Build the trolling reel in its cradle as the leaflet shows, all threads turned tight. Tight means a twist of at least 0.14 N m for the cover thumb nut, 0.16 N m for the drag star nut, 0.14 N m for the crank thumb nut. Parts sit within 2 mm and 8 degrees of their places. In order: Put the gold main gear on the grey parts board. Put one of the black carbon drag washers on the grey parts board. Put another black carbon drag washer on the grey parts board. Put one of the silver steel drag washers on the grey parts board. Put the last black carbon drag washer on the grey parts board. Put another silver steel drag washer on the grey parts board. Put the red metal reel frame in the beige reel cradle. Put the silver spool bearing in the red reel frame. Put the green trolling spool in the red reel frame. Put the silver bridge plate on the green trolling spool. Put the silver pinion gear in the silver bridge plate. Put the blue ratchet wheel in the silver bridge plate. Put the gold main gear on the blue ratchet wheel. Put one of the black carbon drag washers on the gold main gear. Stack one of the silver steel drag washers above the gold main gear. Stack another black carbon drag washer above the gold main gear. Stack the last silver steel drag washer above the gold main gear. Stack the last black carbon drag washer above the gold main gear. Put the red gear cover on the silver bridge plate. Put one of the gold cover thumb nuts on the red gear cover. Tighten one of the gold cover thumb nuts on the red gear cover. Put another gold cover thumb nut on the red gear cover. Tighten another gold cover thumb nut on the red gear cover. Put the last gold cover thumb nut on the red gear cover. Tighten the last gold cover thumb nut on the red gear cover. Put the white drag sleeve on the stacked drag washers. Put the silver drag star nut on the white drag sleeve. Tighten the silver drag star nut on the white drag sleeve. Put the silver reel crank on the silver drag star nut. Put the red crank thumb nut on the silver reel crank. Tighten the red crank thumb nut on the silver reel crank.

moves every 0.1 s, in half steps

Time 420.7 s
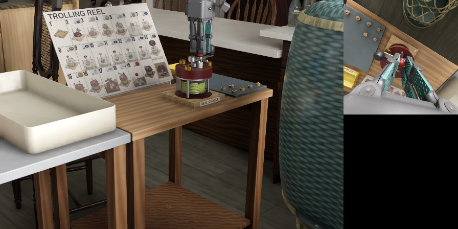C519 R522569628500600500435500424016e628503684

R500500500500608500500
R500500500500606500500e507462478
R498500499502606501500
R498500499502610501500e507458475
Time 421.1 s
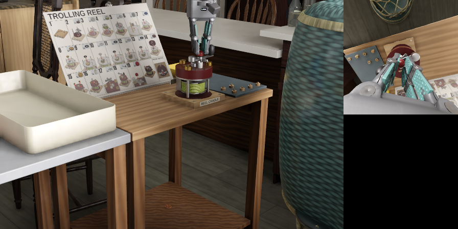C519 R522569628500600500400500493016e630495679

R500500500499612502500
R500500500499612502500e506456469
R500500500500612500500
R500500500500612500500e503450460
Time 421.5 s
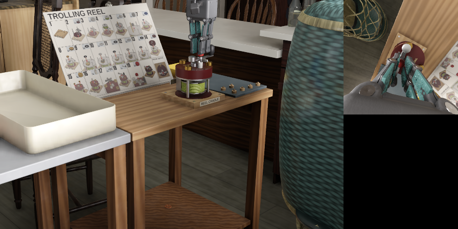C519 R522569628500600500427500569015e631485673

R500500500500614500500
R500500500500614500500e501448453
R500500500500612500500
R500500500500612500500e498444446
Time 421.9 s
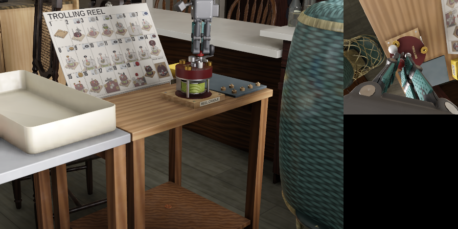C519 R522569628500600500503500600015e632474663

R500500500500614500500
R500500500500614500500e493442434
R500500500500612500500
R499500502500612500500e488442420
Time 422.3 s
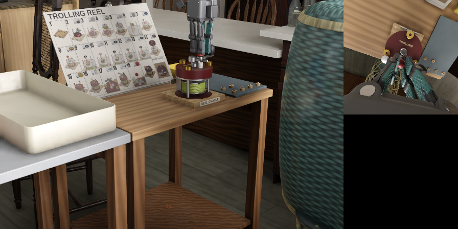C519 R522569628500600499576501565015e631462649

R499500502500612500500e483442414
R499500502502612501500e479442409
R499500502502612501500
R500500500500614500500e472450395
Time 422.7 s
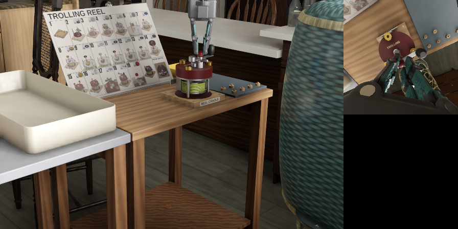C519 R522569628500600500599500487015e626449629

R500500500500612500500
R499500502500602500500e465464401
R499500502502588501500
R499500502502558501500e478484440
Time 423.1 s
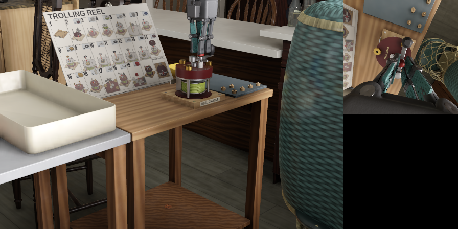C519 R522569628499600500567500426015e620442609

R500500500501524498500
hold
R500500500500500500500
hold
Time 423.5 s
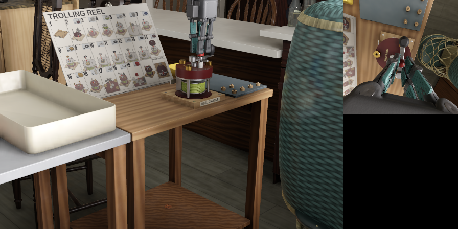C519 R522569628500600500563500422015e618441605

R500500500500498500511
hold
hold
R498500499
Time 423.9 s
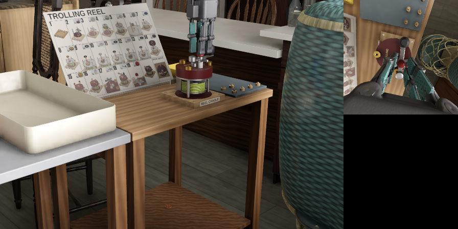C519 R522569628500600500563500422026e618441606

hold
R500498500
R501496498
R501496498500476500500
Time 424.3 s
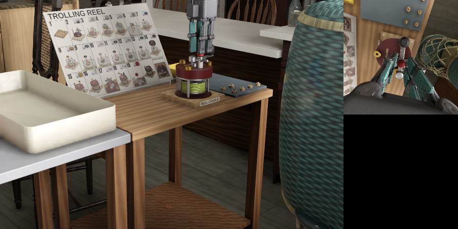C519 R522569628500600500565500424026e619441605

R498498499500440500500e524516561
R499502502500410500500e532528593
R500502500500392500500e536540608
R500500497501384498500e533548611
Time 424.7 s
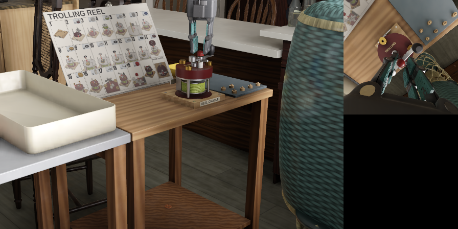C519 R522569628500600500598500482026e625446622

R498500499501380498500
R500500500501380498500e523560605
R500500500500380500500
R500500500498382499500e515564592
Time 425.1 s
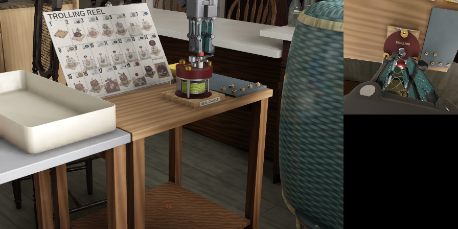C519 R522568628499600500576500565026e630459645

R500502497501382498500e508566584
R498502499501380498500
R498500499501380498500e503564568
R498500499500382500500
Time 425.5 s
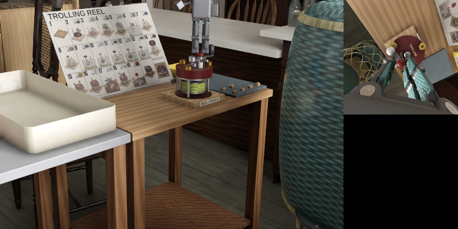C519 R522568628500600501497499600026e632472661

R501502498498384499500e500558556
R501500498501386498500
R498500499501386498500e496554545
R500500497501386498500
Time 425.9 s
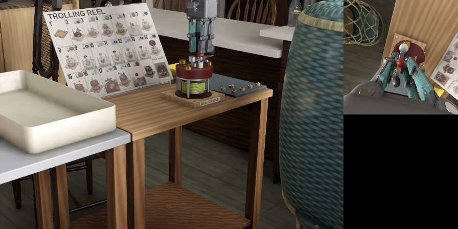C519 R522568628500600501423500564026e631484672

R500502500500390500500e496552538
R498500499500392500500
R498500499501390498500e491546531
R500500497501390498500
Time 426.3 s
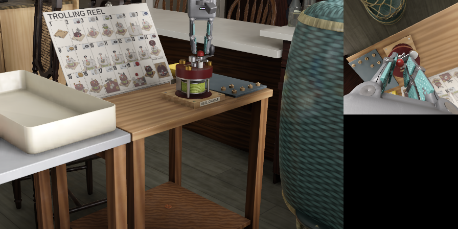C519 R522568628500600501401500488026e630494679

R500500500500392500500e492546527
R500500500498394499500
R500500500501400498500
R500500497501414498500e492530517
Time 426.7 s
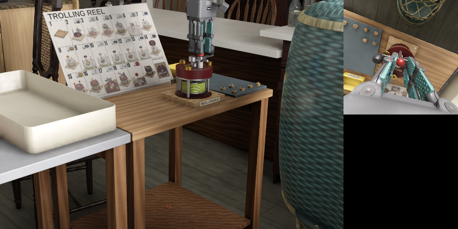C519 R522568628500600501436500423026e629502684

R500502497500446500500
R500508500
hold
R500500497500500500500
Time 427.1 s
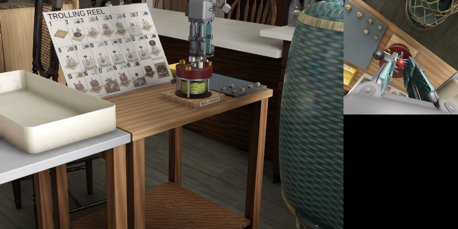C519 R523569628500600500449500414026e628506685

hold
hold
R500500500500498500486
R500500500500502500500
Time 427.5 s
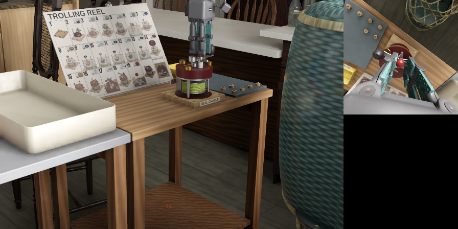C519 R522569628500600500450500413020e628506685

R500500500500530500500
R498500499500562500500e503480490
R498500499500588500500
R498500499500602500500e506464479
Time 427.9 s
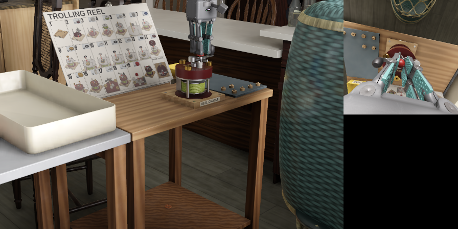C519 R522569628500600500415500448016e629501683

R500500500500606500500
R500500500500606500500e508460476
R500500500500610500500
R500500500500612500500e506456472
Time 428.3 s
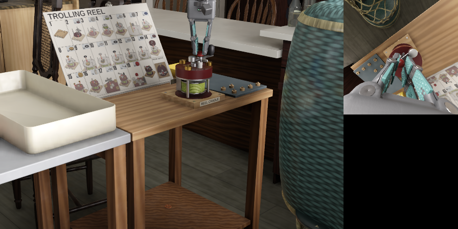C519 R522569628500600500403500525016e630493678

R500500500500612500500
R500500500500612500500e504452465
R500500500502614501500
R500500500502614501500e503448457
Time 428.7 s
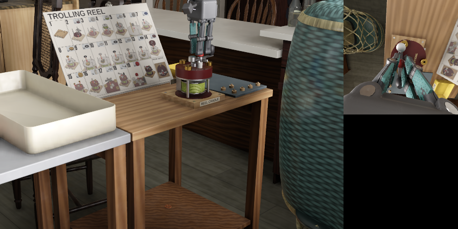C519 R522569628500600500454500589016e631482670

R500500500500612500500
R500500500500612500500e499448452
R500500500500614500500
R500500500500614500500e497442438
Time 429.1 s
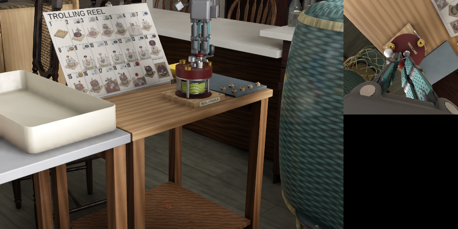C519 R522569628500600500535500594016e631471659

R500500500500612500500
R499500502500612500500e491440426
R499500502500612500500
R499500502502614501500e484440415
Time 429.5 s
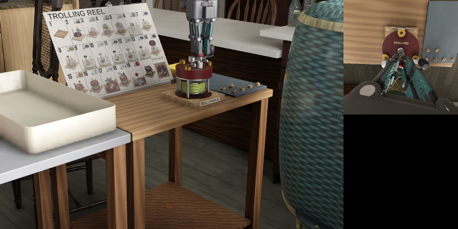C519 R522569628500600499593500537016e629458644

R499500502502612501500
R500500500500612500500e475446401
R499500502500612500500
R499500502500612500500e467456392
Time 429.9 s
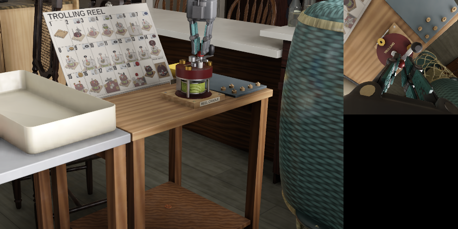C519 R522569628500600499590500456016e624447623

R499500502502612501500e464462392
R499500502502612501500
R500500500502602501500e459474396
R500500500500586500500
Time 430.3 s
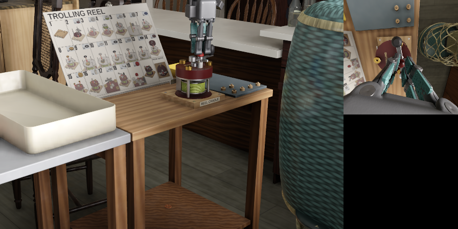C519 R522569628500600500533500406016e616440601

R499500502500554500500
hold
hold
R500500500500500500500
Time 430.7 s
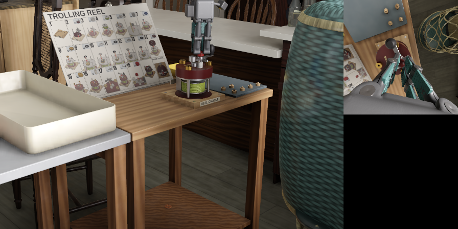C519 R522569628500600500517500401015e613439593

hold
hold
hold
R500500500500498500510
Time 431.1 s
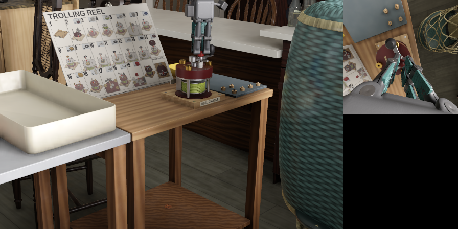C519 R522569628500600500516500401016e613439593

hold
R500500500
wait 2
R500498500
R498494499
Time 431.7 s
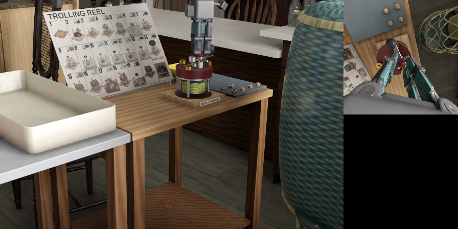C519 R522569628500600500517500401025e613439593

R498494499500478500500
R498498499501444498500e526508552
R502500501501414498500
R500500500500396500500e543524606
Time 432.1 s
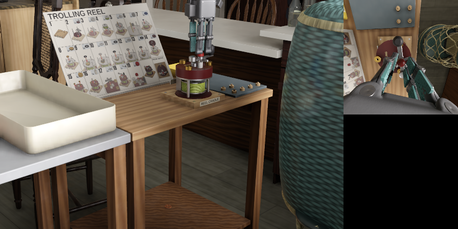C519 R522569628500600500551500414025e618441603

R500500497500386500500
R500502500500384500500e539540618
R500502500501382498500e536548618
R500500500501382498500
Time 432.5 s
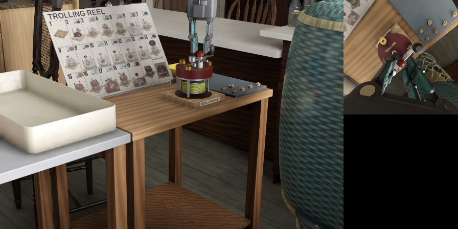C519 R522569628500600500598500483025e626449628

R498500499501382498500e524558604
R498500496498384499500
R498500499498384499500e515564592
R500500500500382500500
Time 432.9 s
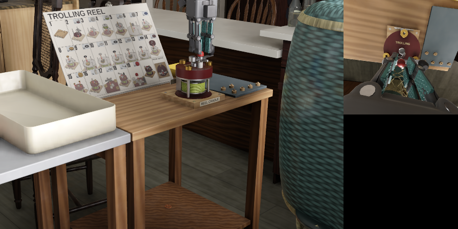C519 R522569628500600500577500564025e631461648

R501500498501382498500e509564577
R500502497501382498500
R498502499500384500500e501562564
R498500499500386500500
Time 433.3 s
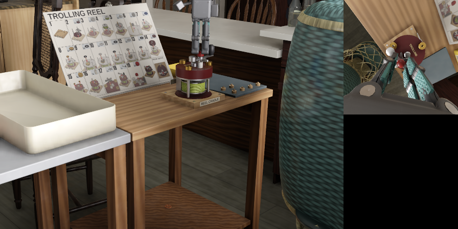C519 R522569628500600500500500600025e632474663

R500500500501388498500e497556550
R498500499501388498500
R498502499501388498500e496554542
R501500498500388500500
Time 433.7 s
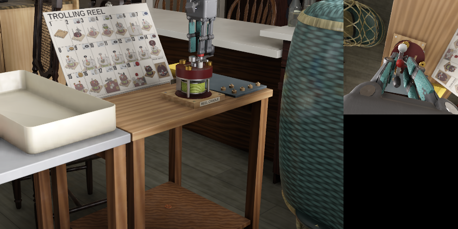C519 R522568628500600501426499567025e631486673

R501500498498388499500e495550536
R498500499501388498500
R498502499501390498500e491544528
R500500497501390498500
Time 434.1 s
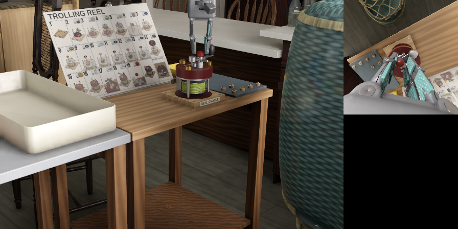C519 R522569628500600500400500491025e630496680

R500500500500394500500e493544525
R500500500500402500500
R500502500500418500500
R500504497500452500500
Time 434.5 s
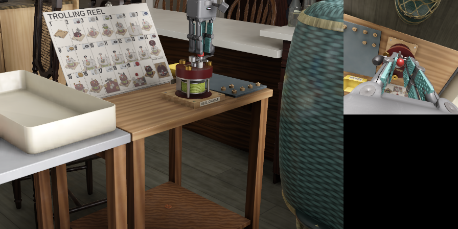C519 R522569628500600500431500428025e629503684

R500506497500482500500
Re496510505
hold
hold
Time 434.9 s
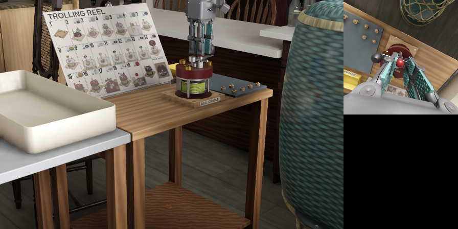C519 R522570628500600500437500422025e628505685

hold
R500500500500498500487
R500500500500502500500
R500500500500530500500
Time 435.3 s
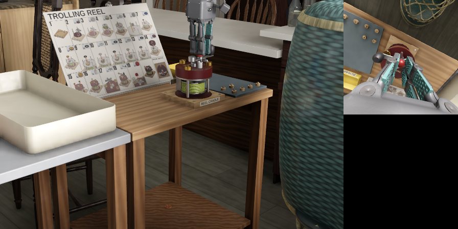C519 R522570628500600500437500423017e628505685

R498500499500562500500
R498500499500588500500e503470482
R498500499500600500495
R500500500500606500500e505462476
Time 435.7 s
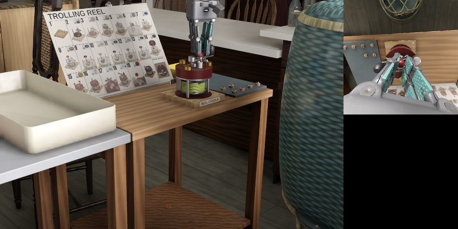C519 R522570628500600500404500471016e629498681

R500500500500608500500
R500500500499610502500e505458474
R500500500500612500500
R500500500500612500500e503454467
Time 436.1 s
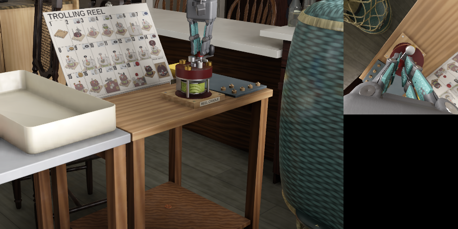C519 R522570628500600500413500549016e631489676

R500500500500612500500
R500500500500612500500e503452460
R500500500500612500500
R500500500500612500500e501446453
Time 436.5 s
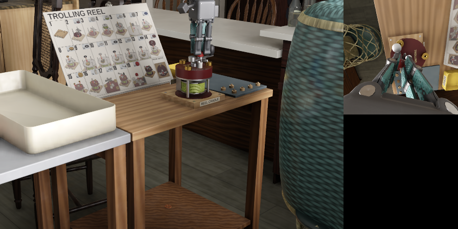C519 R522570628500600500478500597016e632479667

R500500500500614500500
R500500500500614500500e496442442
R500500500500612500500
R500500500500612500500e492442431
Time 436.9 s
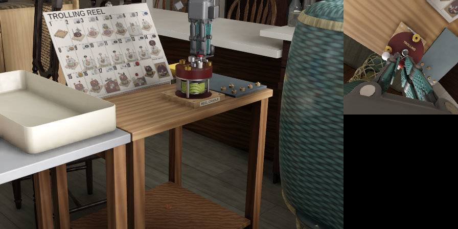C519 R522570628500600499557501582016e631466655

R500500500500614500500
R500500500500612500500e486440416
R500500500500612500500e482442411
R500500500500612500500e477446405
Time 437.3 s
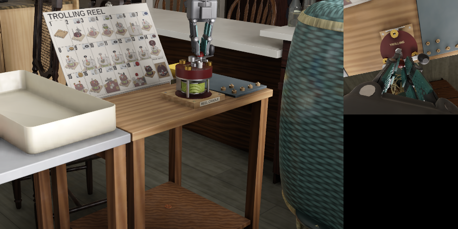C519 R522570628500600499599501512016e628454638

R499500502501612498500e472448398
R500500503501612498500e467452395
R500498503502614501500e464456389
R500498500502614501500
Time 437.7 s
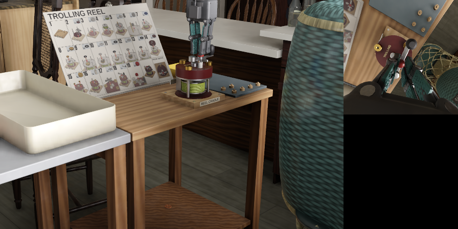C519 R522570628500600500576500434016e622444616

R500500500500612500500e456470386
R500500500500600500500e458480400
R499500502500586500500
R499500502503554500500e474492442
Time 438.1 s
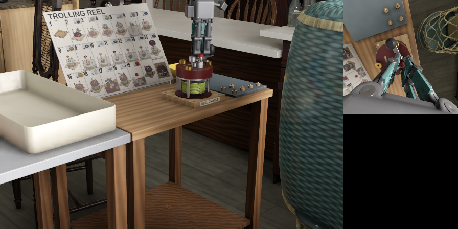C519 R522570628500600499511499401015e613439594

R499500502503520500500
hold
hold
hold
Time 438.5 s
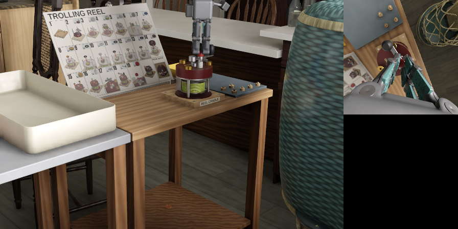C519 R522570628500600500501500400015e612439592

R500500500500500500500
hold
hold
hold
